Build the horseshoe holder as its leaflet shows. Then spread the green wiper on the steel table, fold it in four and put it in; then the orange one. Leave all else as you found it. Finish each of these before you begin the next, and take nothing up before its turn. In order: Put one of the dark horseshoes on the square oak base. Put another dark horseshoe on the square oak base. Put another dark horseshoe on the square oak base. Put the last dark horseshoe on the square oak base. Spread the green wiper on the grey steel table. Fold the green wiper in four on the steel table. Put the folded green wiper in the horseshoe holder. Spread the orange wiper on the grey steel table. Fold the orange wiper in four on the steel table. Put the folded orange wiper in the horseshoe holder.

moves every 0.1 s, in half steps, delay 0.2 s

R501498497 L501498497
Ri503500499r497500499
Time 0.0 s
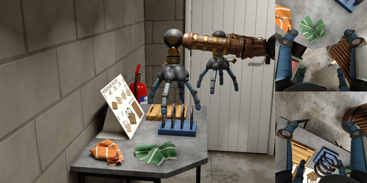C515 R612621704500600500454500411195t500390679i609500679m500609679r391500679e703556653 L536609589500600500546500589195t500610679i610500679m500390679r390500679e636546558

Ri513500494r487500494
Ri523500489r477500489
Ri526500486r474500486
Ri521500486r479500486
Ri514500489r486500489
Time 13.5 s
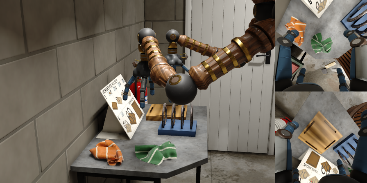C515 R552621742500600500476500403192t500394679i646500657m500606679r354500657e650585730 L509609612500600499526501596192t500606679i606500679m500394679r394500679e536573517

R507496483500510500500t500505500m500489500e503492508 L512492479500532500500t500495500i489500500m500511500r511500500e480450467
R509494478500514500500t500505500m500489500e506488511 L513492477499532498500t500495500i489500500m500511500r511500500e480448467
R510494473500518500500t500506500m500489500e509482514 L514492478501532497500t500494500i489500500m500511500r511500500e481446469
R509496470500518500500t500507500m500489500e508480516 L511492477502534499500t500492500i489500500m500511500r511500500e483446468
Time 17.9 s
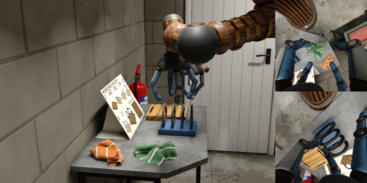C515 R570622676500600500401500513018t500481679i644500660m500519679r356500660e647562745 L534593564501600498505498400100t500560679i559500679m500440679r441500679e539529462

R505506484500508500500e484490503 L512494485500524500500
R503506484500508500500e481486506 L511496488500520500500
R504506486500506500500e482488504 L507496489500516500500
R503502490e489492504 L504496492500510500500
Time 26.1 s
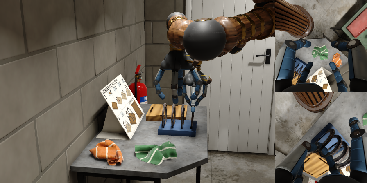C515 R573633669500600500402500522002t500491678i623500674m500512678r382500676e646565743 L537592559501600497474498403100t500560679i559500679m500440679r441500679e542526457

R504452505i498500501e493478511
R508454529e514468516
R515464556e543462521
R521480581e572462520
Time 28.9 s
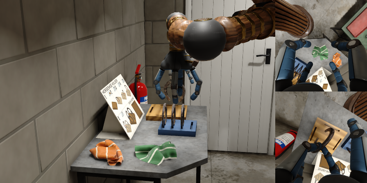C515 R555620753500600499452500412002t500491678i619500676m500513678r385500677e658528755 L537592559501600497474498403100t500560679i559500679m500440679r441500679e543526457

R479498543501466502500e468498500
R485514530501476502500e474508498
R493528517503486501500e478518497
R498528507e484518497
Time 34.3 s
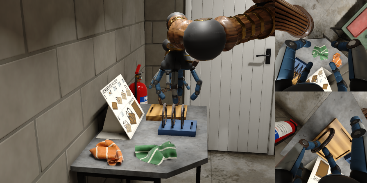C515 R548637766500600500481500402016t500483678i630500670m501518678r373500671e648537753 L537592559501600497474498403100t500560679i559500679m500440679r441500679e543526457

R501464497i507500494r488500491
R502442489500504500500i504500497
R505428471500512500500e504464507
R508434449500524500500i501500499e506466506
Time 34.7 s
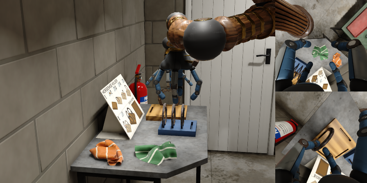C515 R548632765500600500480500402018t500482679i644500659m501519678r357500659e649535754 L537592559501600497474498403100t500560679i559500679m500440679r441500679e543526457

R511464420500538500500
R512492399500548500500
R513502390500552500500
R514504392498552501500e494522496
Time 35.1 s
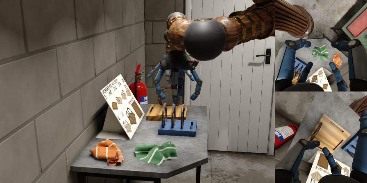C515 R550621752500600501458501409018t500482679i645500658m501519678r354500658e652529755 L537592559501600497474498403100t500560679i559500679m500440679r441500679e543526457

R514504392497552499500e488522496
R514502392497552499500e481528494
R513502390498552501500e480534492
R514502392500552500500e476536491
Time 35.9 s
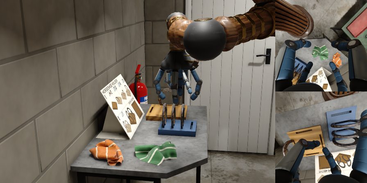C515 R555623704500600501405500468018t500482679i646500658m501519678r354500658e648542752 L537592559501600497474498403100t500560679i559500679m500440679r441500679e542526457

R514504392500552500500e449552475
R513504401500546500500
R511502422497536499500
R508500449497526499500
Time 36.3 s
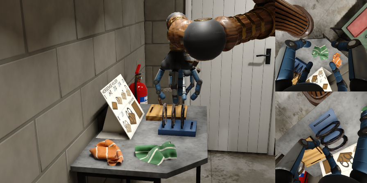C515 R558624681499600501400499507018t500482679i646500657m501519678r354500658e640554747 L537592559501600497474498403100t500560679i559500679m500440679r441500679e542526457

R505498477
hold
hold
R502500499
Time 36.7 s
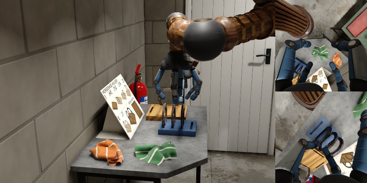C515 R559625672500600500403500523018t500482679i646500657m501519678r354500658e634561743 L537592559501600497474498403100t500560679i559500679m500440679r441500679e542526457

hold
hold
R502502499
hold
hold
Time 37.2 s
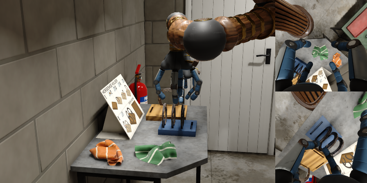C515 R559625672500600500403500522018t500482679i646500657m501519678r354500658e634561743 L537592559501600497474498403100t500560679i559500679m500440679r441500679e542526457

hold
R502508499
R502522499
R502532499
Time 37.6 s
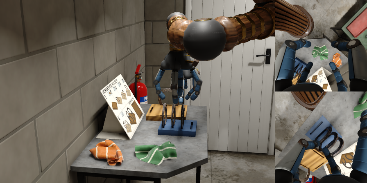C515 R559625672500600500403500522018t500482679i646500657m501519678r354500658e635561743 L537592559501600497474498403100t500560679i559500679m500440679r441500679e542526457

R502538499501500502500
R500534500
R502526499
R502518499e497502499
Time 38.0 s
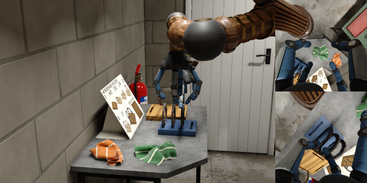C515 R559633672500600500403500522018t500482679i646500657m501519678r354500658e636564742 L537592559501600497474498403100t500560679i559500679m500440679r441500679e542526457

R502512499
hold
R502500499
hold
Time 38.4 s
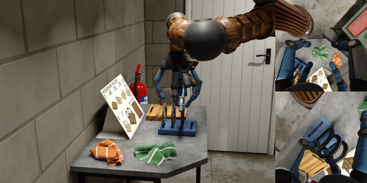C515 R559637672500600500403499522018t500482679i646500657m501519678r354500658e637566741 L537592559501600497474498403100t500560679i559500679m500440679r441500679e542526457

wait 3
R502498499
hold
hold
Rt500505500m499496500
R502498499
Rt500505500
Rt500505500m500496500
Rt500505500m500496500
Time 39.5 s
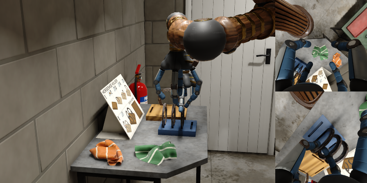C515 R559637672499600500403499522012t500485679i646500657m500517679r354500658e637566741 L537592559501600497474498403100t500560679i559500679m500440679r441500679e542526457

Rt500505500m500496500
Rt500505497i499500501m500492496r501500501
Rt500514490i494500505m500478485r506500505
Rt500523482i492500506m500466473r508500506
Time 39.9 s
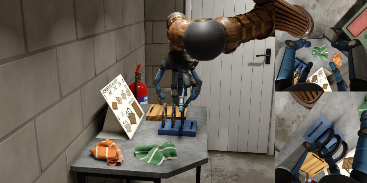C515 R559637672499600500403499522006t500490680i646500657m500515680r354500658e637566741 L537592559501600497474498403100t500560679i559500679m500440679r441500679e542526457

Rt500525481i492500506m500465471r508500506
Rt500525482i492500506m500465473r508500506
Ri492500505r508500505
R504494499t500524483i492500505r508500505
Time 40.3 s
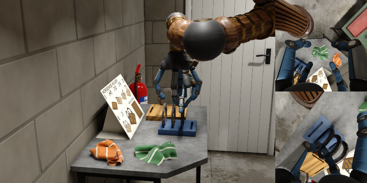C515 R559637672500600500403499522002t500491678i638500663m500513678r362500663e637566741 L537592559501600497474498403100t500560679i559500679m500440679r441500679e542526457

R502490499i492500505r508500505
R502486499i493500504r508500505
R502482499i493500504r508500504
R502478499i493500504r508500504
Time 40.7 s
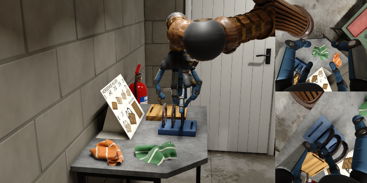C515 R559637672499600500403499522002t500491678i629500669m500513678r371500669e637566741 L537592559501600497474498403100t500560679i559500679m500440679r441500679e542526457

R502470499i494500503r507500504
R501462497i494500503
R503454497i495500503r504500502
R506454511
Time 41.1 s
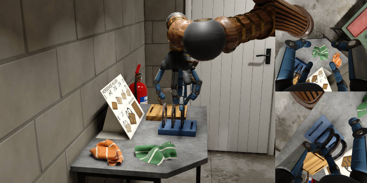C515 R559632672499600500403499522002t500491678i621500674m500513678r380500675e636564742 L537592559501600497474498403100t500560679i559500679m500440679r441500679e542526457

R509456533
R517466562e544466523
R523482587e567464524
R524494602e579468520
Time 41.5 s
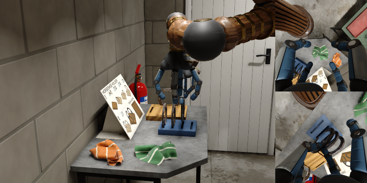C515 R559623675499600500403499522002t500491678i616500677m500513678r384500677e638560744 L537592559501600497474498403100t500560679i559500679m500440679r441500679e542526457

R523496604e575472515
R502496599e546474512
R469494589e503476508
R439492580e467480507
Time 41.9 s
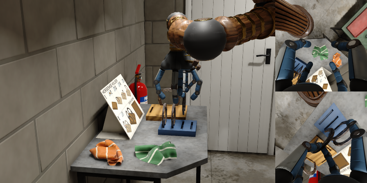C515 R564621697499600500403499522002t500491678i616500677m500513678r385500677e655553749 L537592559501600497474498403100t500560679i559500679m500440679r441500679e543526457

R425492570502498499500e445482506
R421492567e440484504
R421492567e437482500
R423492566e436482499
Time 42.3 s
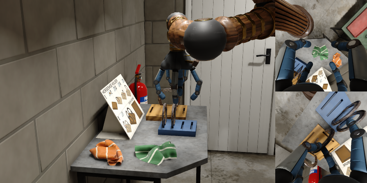C515 R553621715500600500402500522002t500491678i616500677m500513678r384500677e651548750 L537592559501600497474498403100t500560679i559500679m500440679r441500679e542526457

R423490566503498501500e433484495
R421490567e430486492
R419492566e425482490
R430502556e432488487
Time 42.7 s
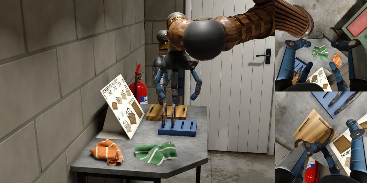C515 R535620731501600500402501521002t500491678i616500677m500513678r384500677e638545750 L537592559501600497474498403100t500560679i559500679m500440679r441500679e542526457

R450518540503498503500e449502486
R474528522e470512487
R494526506e487512492
R501516497
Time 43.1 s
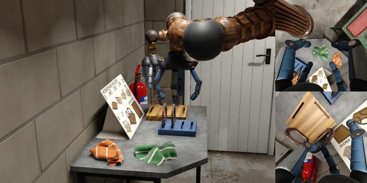C515 R520622744501600499402501520002t500491678i616500677m500513678r384500677e624543748 L537592559501600497474498403100t500560679i559500679m500440679r441500679e542526457

hold
hold
hold
hold
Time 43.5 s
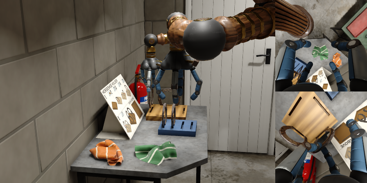C515 R519627745500600500402500520002t500491678i616500677m500513678r384500677e623545747 L537591559501600497474498403100t500560679i559500679m500440679r441500679e543526457

R503496497
hold
R502494495
R502494495
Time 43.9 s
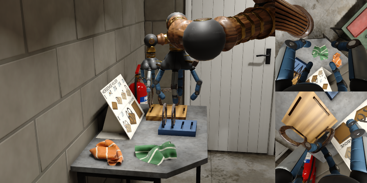C515 R519627745500600501402500520002t500491678i616500677m500513678r384500677e623545747 L537592559501600497474498403100t500560679i559500679m500440679r441500679e543526457

hold
hold
R503494497
R504496494
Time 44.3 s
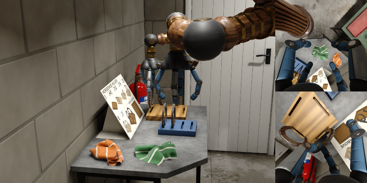C515 R519627745500600501402500520002t500491678i616500677m500513678r384500677e623545747 L537592559501600497474498403100t500560679i559500679m500440679r441500679e543526457

R506498492
R506500492
R506502494
R502504495
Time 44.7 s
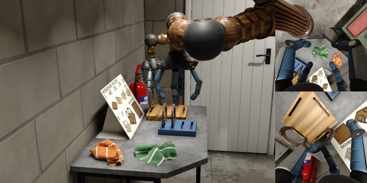C515 R519627744500600501402500520002t500491678i616500677m500513678r384500677e624545747 L537592559501600497474498403100t500560679i559500679m500440679r441500679e543526457

R501504497
R501504497
R503506497
R501506497
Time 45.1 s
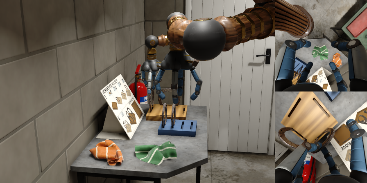C515 R520629744500600501402500520002t500491678i616500677m500513678r384500677e624546747 L537592559501600497474498403100t500560679i559500679m500440679r441500679e543526457

R501506497
R503506497
R503506497
R503506497
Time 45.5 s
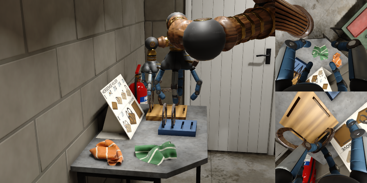C515 R519632744500600501402500520002t500491678i616500677m500513678r384500677e624548746 L537592559501600497474498403100t500560679i559500679m500440679r441500679e543526457

R501506497
R501506497
R503506497
R504504499
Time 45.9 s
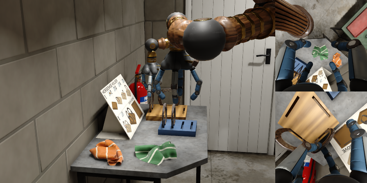C515 R520634744500600501402500520002t500491678i616500677m500512678r384500677e624549746 L537592559501600497474498403100t500560679i559500679m500440679r441500679e543526457

R502504499
R501506497
R501504497
hold
